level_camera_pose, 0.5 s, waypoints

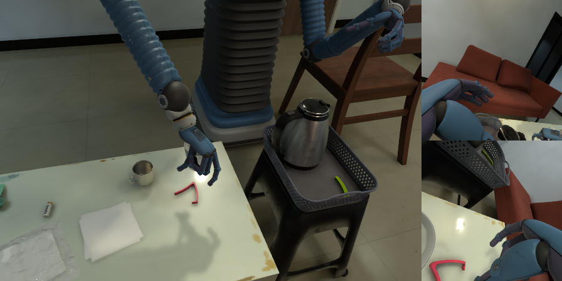R -22 641 572, -16 96 -24, 88 2 -48, 59, tips 15 -10 141, 15 93 142, 6 34 80, -9 31 70. L 479 330 873, -87 34 -36, -35 9 93, 116, tips 15 27 139, 23 -111 142, 6 -111 142, -11 -111 137. Camera 742, 2 66 75, 100 -4 0
R495660393484596476588502452059t500500500i500500500m500500500r500500500 L620583468413534464465509593116t500500500i500500500m500500500r500500500

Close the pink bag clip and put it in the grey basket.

R489670393485596476593506464059m500500499
